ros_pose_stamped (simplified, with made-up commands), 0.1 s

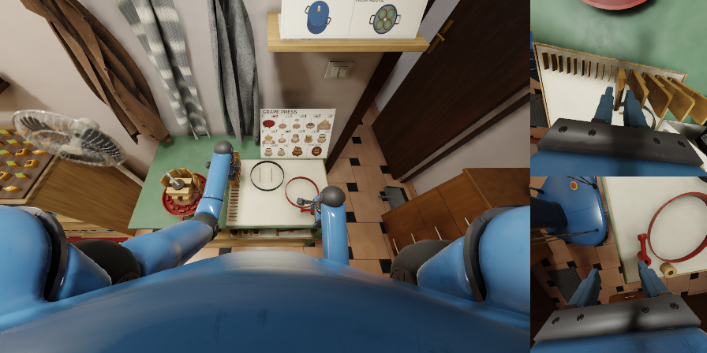R 321 -219 176, 0 0 -100, 100 -3 0, 67. L 546 169 137, 0 0 -100, 100 2 0, 22. Base. Head 0 61. Camera 96 0 936, 49 0 -87, 0 -100 0
right_pose: {position: {x: 0.3209, y: -0.2186, z: 0.1758}, orientation: {x: -0.716, y: -0.698, z: -0.002, w: 0.001}}
right_gripper: {position: 0.0667}
left_pose: {position: {x: 0.5456, y: 0.1693, z: 0.1371}, orientation: {x: -0.701, y: -0.713, z: 0.000, w: 0.000}}
left_gripper: {position: 0.0218}
base: {forward: 0.0000, left: 0.0000, turn_left: 0.000}
head: {pan: 0.001, tilt: 1.060}

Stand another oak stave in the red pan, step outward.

right_pose: {position: {x: 0.3210, y: -0.2186, z: 0.1758}, orientation: {x: -0.716, y: -0.698, z: -0.002, w: 0.001}}
left_pose: {position: {x: 0.5459, y: 0.1695, z: 0.1369}, orientation: {x: -0.701, y: -0.713, z: 0.000, w: 0.000}}
left_gripper: {position: 0.0000}
base: {forward: 0.0000, left: 0.0001, turn_left: 0.000}
